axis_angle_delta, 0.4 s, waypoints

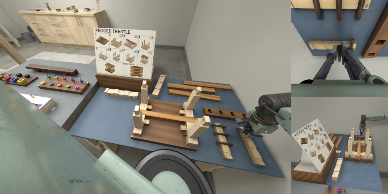R 659 -312 79, 12 -29 -95, 93 36 0, 11. Base. Head 31 49. Camera 223 40 574, 56 34 -75, 52 -85 0

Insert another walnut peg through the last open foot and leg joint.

position: -1.6 9.2 7.8; rotation: 0.53 0.69 -0.50 0.6; gripper: 0.0
base: 0.0 0.0 0.0
